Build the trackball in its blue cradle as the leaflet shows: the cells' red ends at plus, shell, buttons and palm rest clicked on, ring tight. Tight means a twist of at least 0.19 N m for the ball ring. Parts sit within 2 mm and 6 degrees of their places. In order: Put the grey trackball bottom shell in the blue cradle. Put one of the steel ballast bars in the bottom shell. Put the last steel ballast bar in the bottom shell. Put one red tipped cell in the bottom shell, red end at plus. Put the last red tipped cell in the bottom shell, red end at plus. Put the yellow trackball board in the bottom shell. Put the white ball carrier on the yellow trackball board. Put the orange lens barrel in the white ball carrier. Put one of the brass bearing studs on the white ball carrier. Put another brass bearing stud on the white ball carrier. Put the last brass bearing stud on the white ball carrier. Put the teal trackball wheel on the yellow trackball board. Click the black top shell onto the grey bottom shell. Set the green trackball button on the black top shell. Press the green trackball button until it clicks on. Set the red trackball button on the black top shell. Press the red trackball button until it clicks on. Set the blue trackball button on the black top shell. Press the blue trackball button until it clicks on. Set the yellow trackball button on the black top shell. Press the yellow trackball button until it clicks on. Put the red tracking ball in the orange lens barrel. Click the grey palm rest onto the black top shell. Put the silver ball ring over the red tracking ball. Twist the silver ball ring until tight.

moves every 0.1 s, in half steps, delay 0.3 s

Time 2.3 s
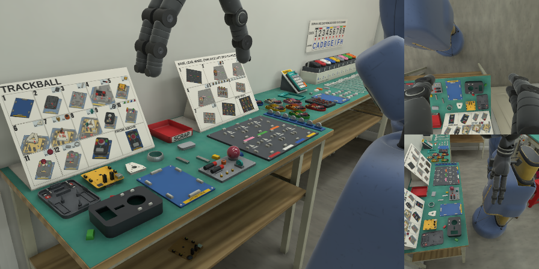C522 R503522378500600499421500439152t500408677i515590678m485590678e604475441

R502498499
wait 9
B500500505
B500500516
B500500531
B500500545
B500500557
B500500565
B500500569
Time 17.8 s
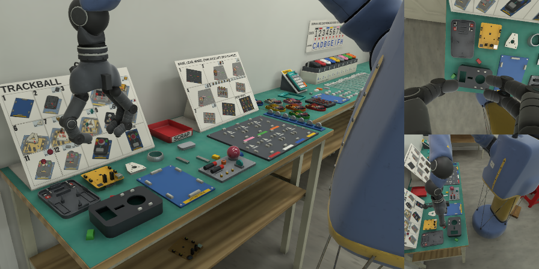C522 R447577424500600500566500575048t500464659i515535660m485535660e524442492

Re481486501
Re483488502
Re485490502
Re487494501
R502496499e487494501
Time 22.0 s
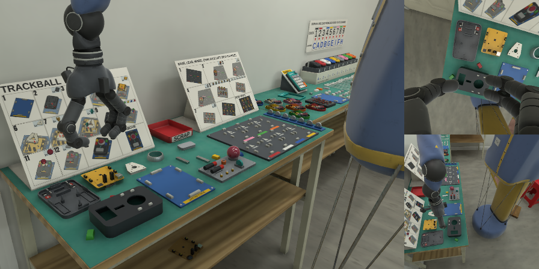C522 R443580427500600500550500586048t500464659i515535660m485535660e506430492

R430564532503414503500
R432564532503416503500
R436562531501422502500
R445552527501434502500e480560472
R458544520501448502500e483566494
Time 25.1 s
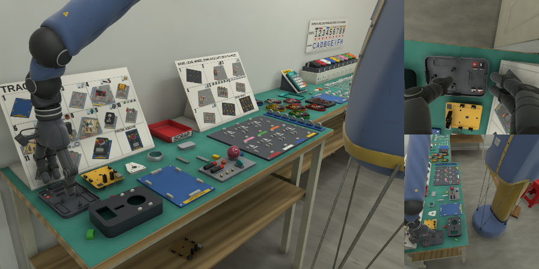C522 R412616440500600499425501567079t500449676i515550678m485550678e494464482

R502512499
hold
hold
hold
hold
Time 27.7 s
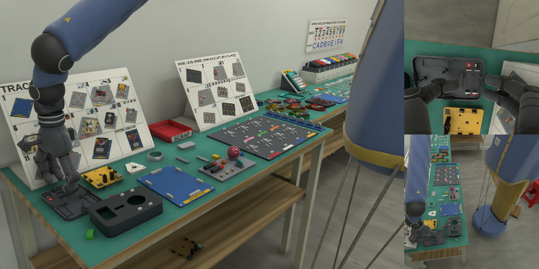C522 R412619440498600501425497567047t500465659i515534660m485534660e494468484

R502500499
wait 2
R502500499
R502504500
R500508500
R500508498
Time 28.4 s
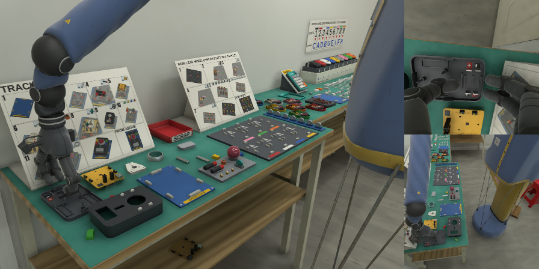C522 R412620440498600501425497567047t500464659i515534660m485534660e494468483

R503506497
hold
hold
Rt500503500i500496500m500496500
Rt500504500i500495500m500495500
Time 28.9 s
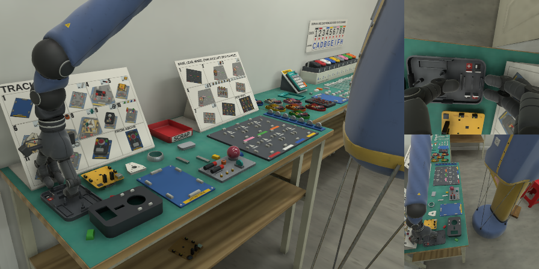C522 R412622440498600501425498567047t500464659i515534660m485534660e494470483

Ri500495500m500495500
Rt500505500i500495500m500495500
Rt500504498i500498499m500498499
R502498500502502500500t500509496i500495497m500495497
Rt500513494i500491496m500491496
R500498498500500500500m500491497
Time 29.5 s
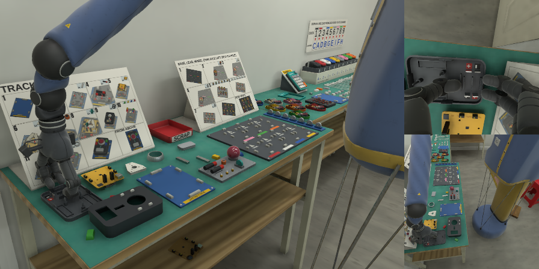C522 R412622440498600501425497567040t500468659i515530660m485530660e494470483

hold
hold
R502486499t500512495
R502474499
R502462500i500491497
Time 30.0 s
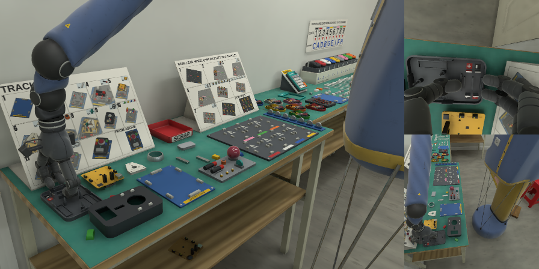C522 R412622440498600501426497567039t500469659i515530660m485530660e494470483

R504456499500502500500t500511494m500492497
R516456500500516500500i500492497
R535464501498536500500t500511495
R553470503498558500500
R571478506498576500500
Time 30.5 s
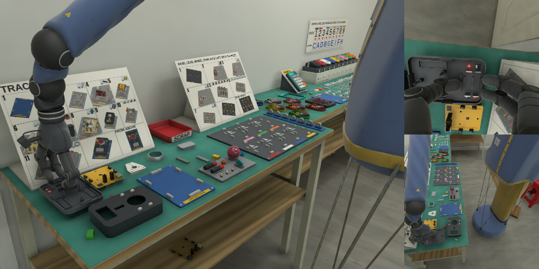C522 R412615440497600502426497567039t500468660i515530660m485530660e495464484

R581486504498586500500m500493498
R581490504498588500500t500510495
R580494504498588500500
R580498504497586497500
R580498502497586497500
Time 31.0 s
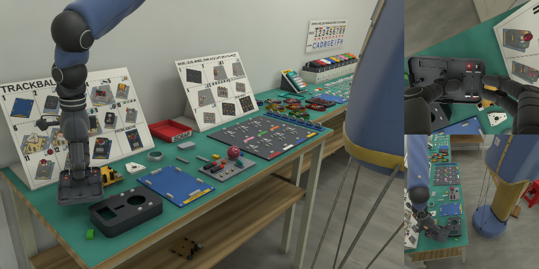C522 R428608441497600502476498597039t500469660i515530660m485530660e499462502

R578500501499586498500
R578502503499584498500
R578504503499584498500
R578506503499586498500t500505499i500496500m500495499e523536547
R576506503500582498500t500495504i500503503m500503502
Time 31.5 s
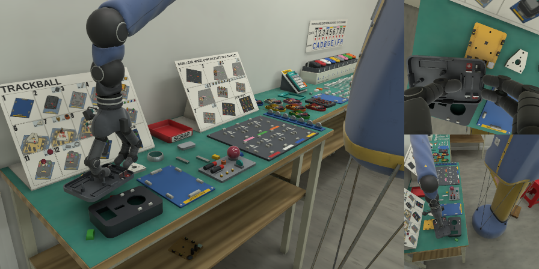C522 R450608443498600501556501583039t500469659i515530660m485530660e506471521

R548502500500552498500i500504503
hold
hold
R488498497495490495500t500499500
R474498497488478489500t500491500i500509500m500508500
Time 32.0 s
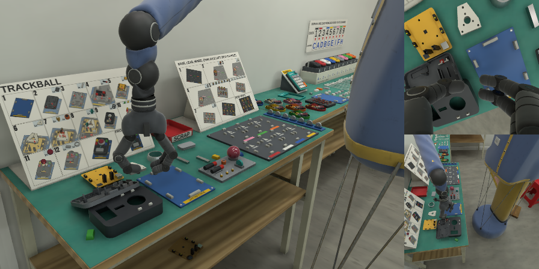C522 R469609444499600500597501525029t500474659i515525660m485526660e512479533

R457500499480462482500
R440502499473450477500
R436506498471450478500
R445510498471456482500
R461512498478470490500
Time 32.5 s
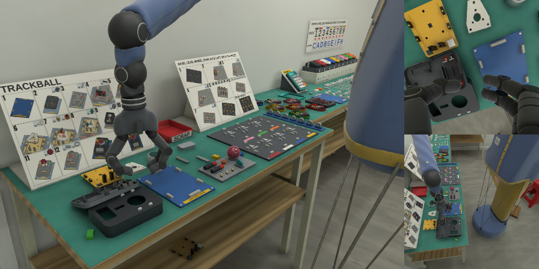C522 R463609444508599492591496541043t500466659i515532660m485532660e512480533

R478512498485482494500
R492506498492492498500
hold
hold
R500498498
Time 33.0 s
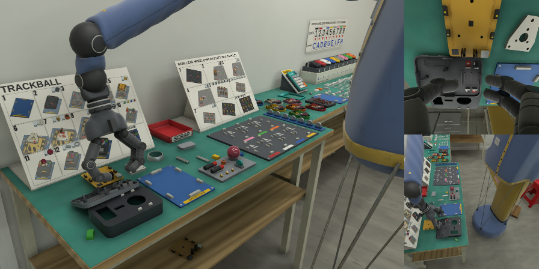C522 R451613444528593476570497572048t500464659i515535660m485534660e507485524

hold
hold
R501498496
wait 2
R500498498
R500500498
R503506495502498500500
R506514493
R506518491
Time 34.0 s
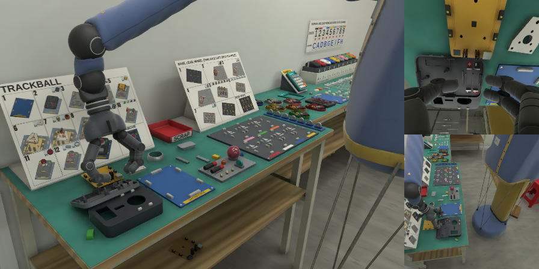C522 R450613444528593476570498571048t500464659i515535660m485534660e507485524

R508520494502500500500
R505512495
hold
hold
Rt500508500i500495500m500495500
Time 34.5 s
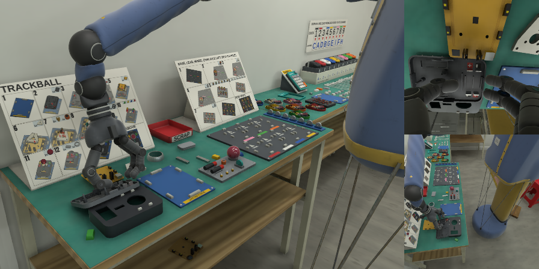C522 R452617443528593477569497572048t500464659i515535660m485534660e506487523

Rt500510500
Ri500495500m500495500
Rt500499499i500499500m500499500
Rt500504497i500495498m500495498
Rt500511494i500491496m500491496
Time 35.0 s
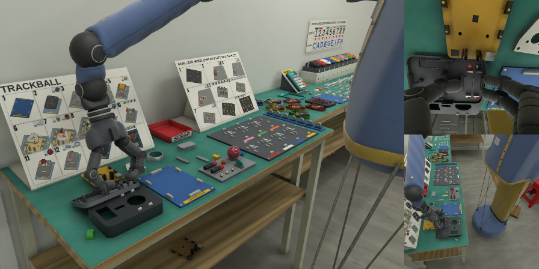C522 R452617442528593477569497572039t500470659i515532660m485532660e506488522

Rt500516493i500487495m500488495
hold
Rm500487495
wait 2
R503494495
R506488493
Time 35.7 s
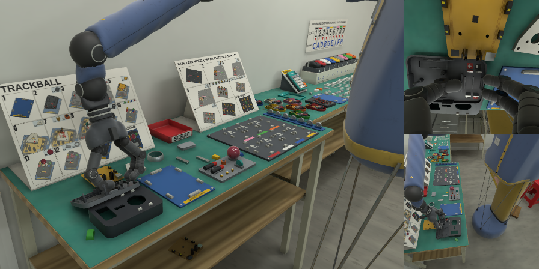C522 R452617442528593477569497572039t500469659i515531660m485531660e506488523

R508474492505500503500
R510464492510500509500
R510462494513500514500
R510468494514500516500
R505480495512500511500t500515492i500488496m500488496
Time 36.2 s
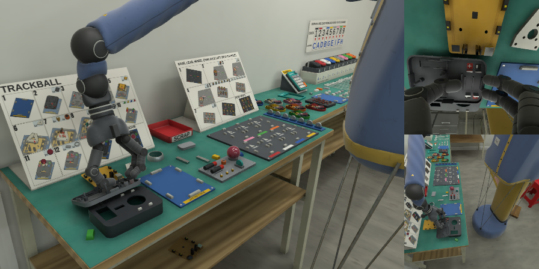C522 R453614441526594480570496572039t500469660i515531660m485531660e506486523

hold
hold
hold
R502486499m500489496
R504474499500502500500i500489495
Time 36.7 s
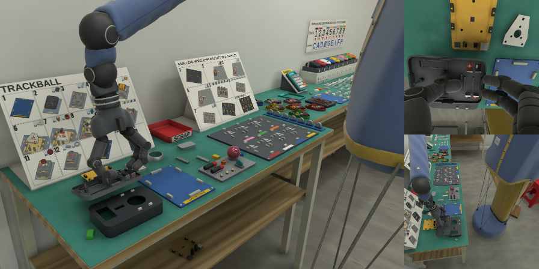C522 R454609441517598488570497571039t500469660i515531660m485531660e507479524

R513470499502512500500e506482508
R527476501506526500500i500489496e510488517
R545484503511546499500e518508534
R561494505515564500500
R568504507515572500500
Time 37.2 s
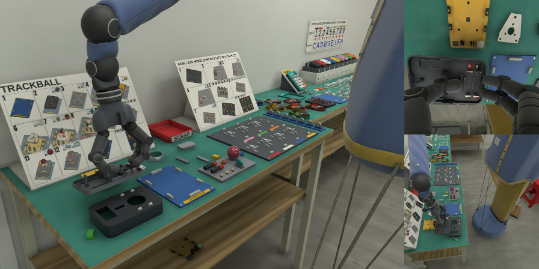C522 R457604442516598488577495564039t500469660i515531660m485531660e509475527

R570508508515576500500
R573514504515578500500
R573516504514578502500e519530530
R573522506512576503500
R571524506510574502500
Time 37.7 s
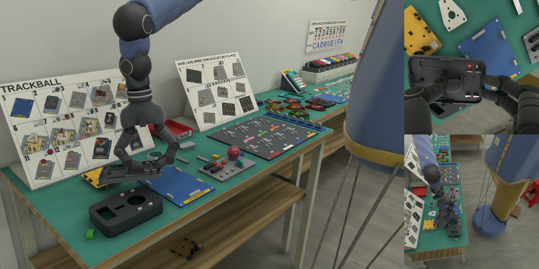C522 R475605444509599493600491500039t500469660i515531660m485531660e516483539

R563528506508566502500e509510513
R548526504506554501500e501488502
R533522500504536501500e499502504
R521520499502522500500e503514503
R513516499502510500500e502518500
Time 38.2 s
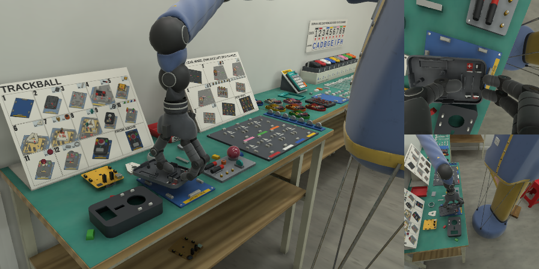C522 R491612446503600497582496443039t500469660i515531660m485531660e519488544

hold
R500498498500500500500
hold
hold
hold
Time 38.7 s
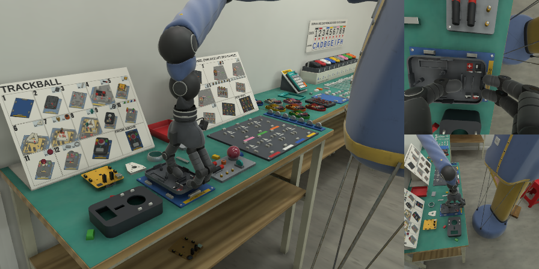C522 R495616447502600498573498431039t500469660i515531660m485531660e520489544

R501504496502500500500
R503512497
R503514497
R501510496
R500508498
R500508498
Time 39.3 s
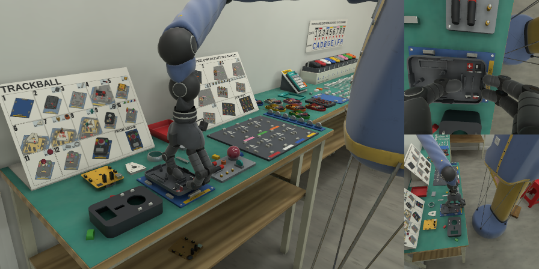C522 R495618447502600499572498431039t500469660i515531660m485531660e519491543

hold
R501502496
hold
R501500496500500500500
Rt500511495i500491497m500491497
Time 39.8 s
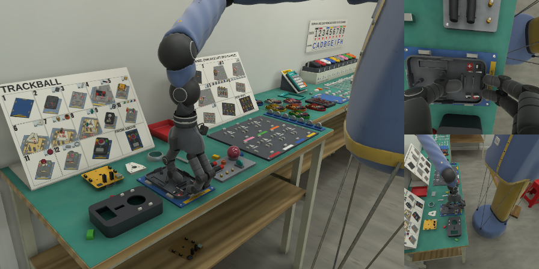C522 R495620447502600499572498431039t500470659i515531661m485531660e519492543

Rt500504498i500497499m500497499
Rt500499500i500501500m500501500
Rt500498500i500503500m500503500
Rt500496500i500504500m500504500
R500498498t500496500i500504501m500504501
Rt500496500i500502500m500502500
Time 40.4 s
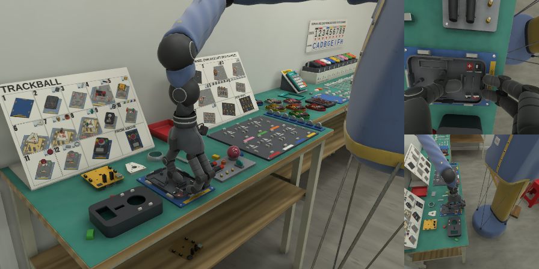C522 R495620446502600499572498431040t500469659i515532660m485532660e519492543

hold
hold
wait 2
R500496498
R500494498
R500484498
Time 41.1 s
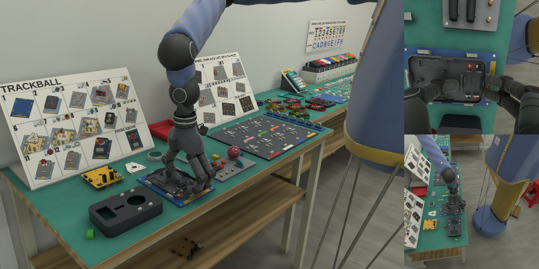C522 R495620446502600499572498431049t500464659i515535660m485535660e519492543

R502472500500498500500t500504500i500496500m500496500
R499468510500486500500t500512500i500488500m500488500
R497472526500472500500
R494478548500450500500t500512499i500487500m500488500e525462533
R493486566500434502500t500500498i500499499m500499499
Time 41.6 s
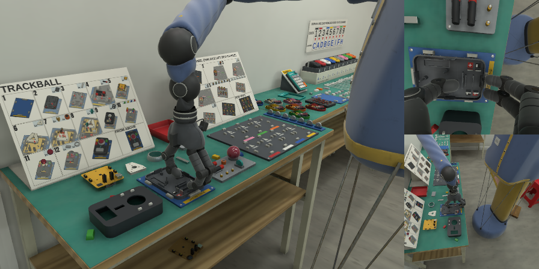C522 R495616447502600499574498432044t500466659i515533660m485533660e520490544

R492492572500426502500t500504497i500496498m500496498
R491498574500424502500t500500501i500496500m500496500
R489500574500422502500t500502501e541474541
R492504572501422502500t500503501e540472539
R492508572501424502500t500504498i500497498m500497498e537478534
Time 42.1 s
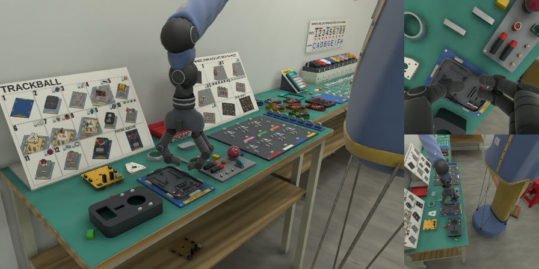C522 R492613466501600499599499489020t500478658i515520659m485520659e529480555

R491510574500424502500t500508496i500493497m500494497e537482532
R493514568500430502500t500500499i500499500m500499500
R496518557501440502500t500502500i500498500m500498500
R496518540501454502500t500497503i500504502m500503502
R495518526502472500500
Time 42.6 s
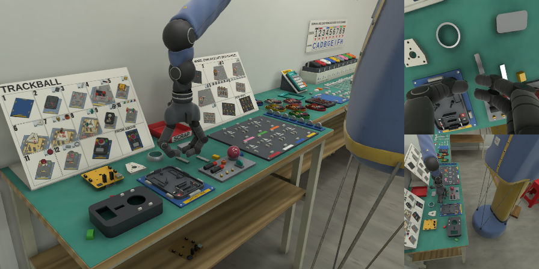C522 R490616486500600499582500557008t500484656i515514658m485515658e539473564

R499514510502486500500i500503501
R501506502
hold
R500498498500500500500
hold
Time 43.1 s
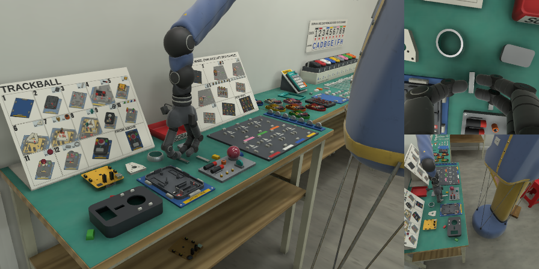C522 R489620493499600500565500576014t500481659i515517660m485517660e541474566

hold
R499500496
R499506496
R501512496
R500514498
R500508498
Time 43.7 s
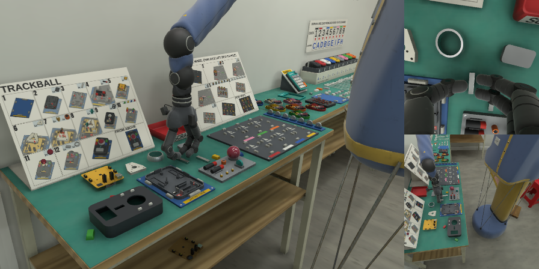C522 R489621493499600500565500576014t500481659i515517660m485517660e541475566

hold
hold
Rt500506500i500495500m500495500
hold
Rt500506500i500495500m500495500
Rt500499500i500495500m500498500
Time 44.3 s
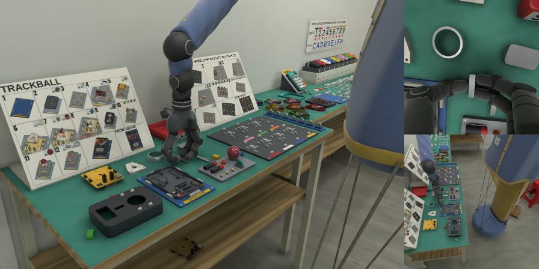C522 R489624493499600500565500576014t500481659i515517660m485517660e541477566

Rt500500499i500499499m500499499
Rt500502497i500498498m500498498
Rt500503498i500500499
Rt500504498i500498499m500498499
hold
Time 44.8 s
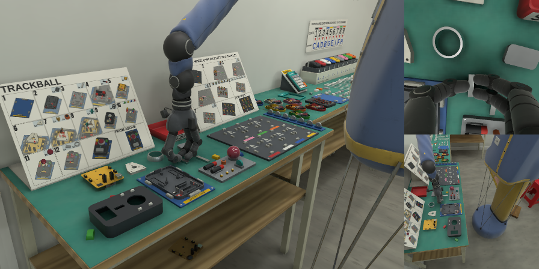C522 R489624493499600500565500576005t500485659i515512660m485513660e541477566

Rt500504498i500497499m500497499
Rt500505498
R500492498
R500484498
R501476488
R499470473503502497500
R495468449504504493500i500496498m500496498e455480458
R489468421505506489500
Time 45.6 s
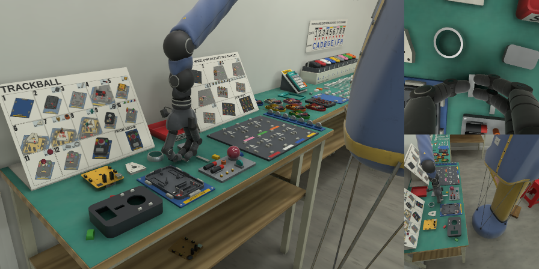C522 R489622492499600500565500576005t500486659i515513660m485513660e541475566

R488476408505506487500
R489490413505506487500
R493504432504504491500
R496514460503502495500
R501514482
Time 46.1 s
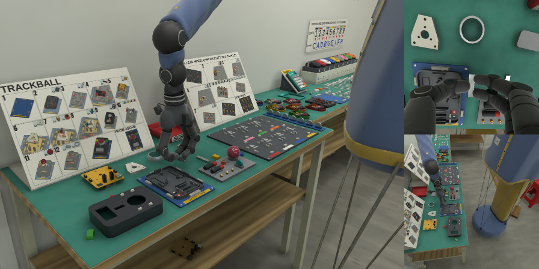C522 R487615475508600503568492573005t500486659i515513660m485513660e524473549

R501506494
hold
hold
R501502496
R501506496
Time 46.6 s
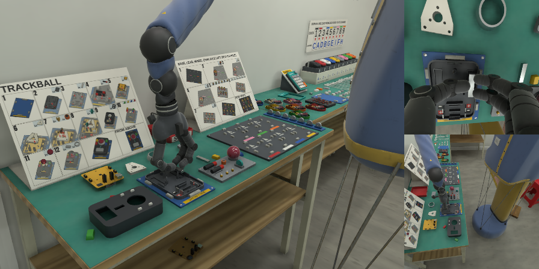C522 R486618467511599505569488571005t500486659i515513660m485513660e520475544

R501508496
R500510498
R498506500
R496500499
R497498497
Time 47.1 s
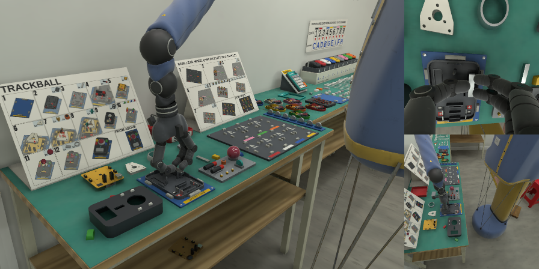C522 R486619467511599505569488572005t500486659i515513660m485513660e519477543

R499500496
hold
hold
hold
Rt500502499i500497499m500498500
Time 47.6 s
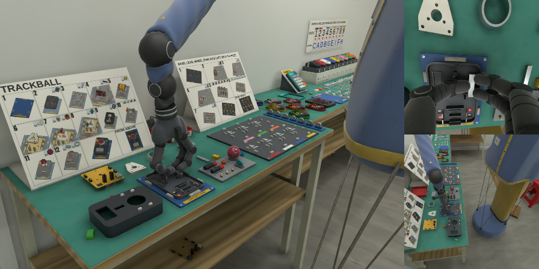C522 R485621467511599505569488571005t500486659i515513660m485513660e519478543

Rt500499500i500499500m500499500
Rt500498500i500501500m500501500
Rt500497500i500503500m500503500
Rt500496500i500504500m500504500
hold
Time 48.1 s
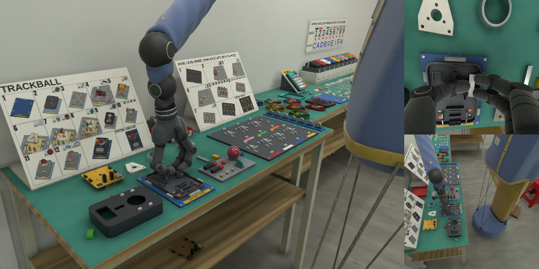C522 R485621467511599505569488571005t500486659i515514661m485513661e519478543

Rt500498500
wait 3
R500496498
hold
R502486499e500490498
R502468499e505476505
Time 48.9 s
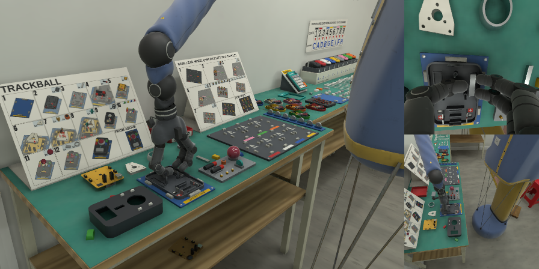C522 R485621467511599505569488572014t500481659i515518661m485517661e519478543

R502460500501510502500e510474511
R507468506503528503500
R513478514505548503500
R515484520507566504500
R519490523507578506500
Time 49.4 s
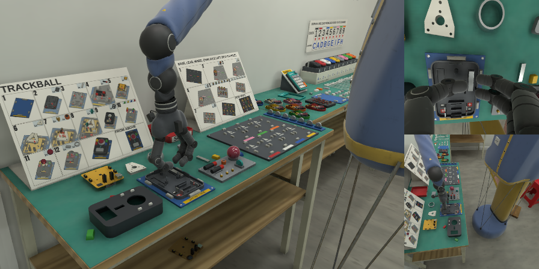C522 R485615467510599505571489569014t500481659i515518661m485517661e520473544

R520494526507584506500e533516540
R521496524507586506500
R519498523507584506500
R521502524507584506500
R521500524507586506500
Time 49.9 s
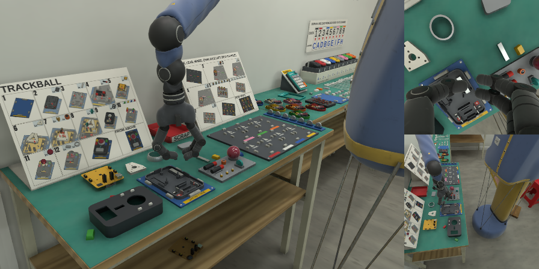C522 R490612474509600504599491513014t500481659i515518661m485517661e528475553

R521502524505586503500e535520534
R521504524505584503500e533518531
R521504522505584505500e537520534
R521504522503584505500e539524533
R521506524503584505500
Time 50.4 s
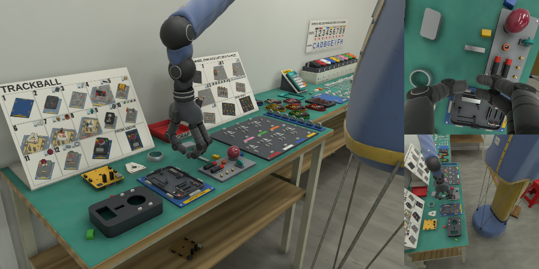C522 R495613482506600503571498430014t500481659i515518661m485517661e539482565

R521508524503586505500
R521510524503586505500e540522529
R521512522501584504500
R520512520501578504500
R518514517501570502500
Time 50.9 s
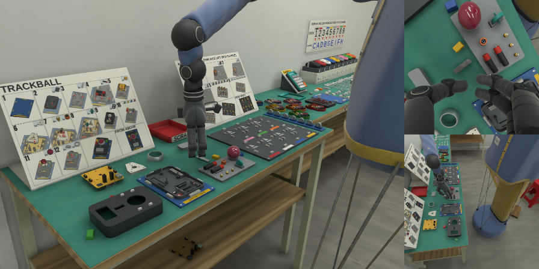C522 R501615489503600502498502400014t500481659i515518661m485517661e550488573

R513518514500554502500
R508518508500534502500e522516512
R505512503500518500500
R502504499500508500500
hold
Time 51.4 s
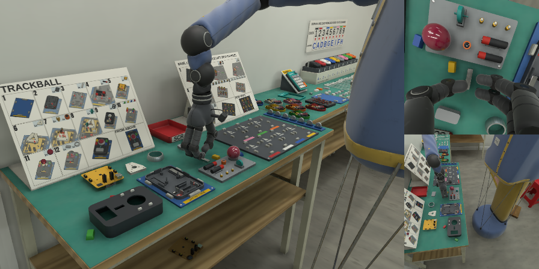C522 R505620494501600500439501421014t500481659i515518661m485517661e558494578

hold
hold
hold
R502500500
R501502502
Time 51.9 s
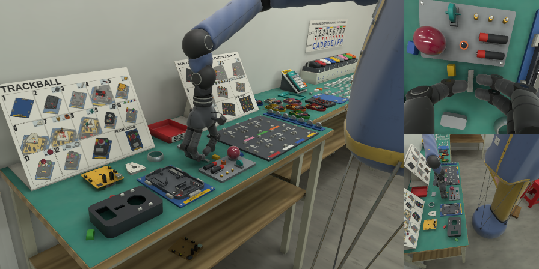C522 R506621495501600500434501425014t500481659i515518661m485517661e559495578

R501508502
R500512500
R500508498
hold
hold
Rt500506500i500494500m500494500
